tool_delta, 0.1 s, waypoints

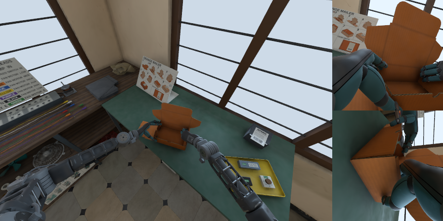R 147 686 365, 20 70 69, -94 -8 35, 12, tips 14 34 123, 21 59 124, 4 62 123, -12 61 122. L -57 664 373, 83 55 -1, -22 31 -92, 96, tips 15 11 123, 21 -102 125, 4 -107 125, -13 -109 121. Base. Camera 725, 0 76 65, 100 0 0

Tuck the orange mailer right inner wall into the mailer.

R503501499501495498488t504518494i500493498m500497499r500498500 L497505506497501498500t500499500i500496498m484503499r511513502 B501500500
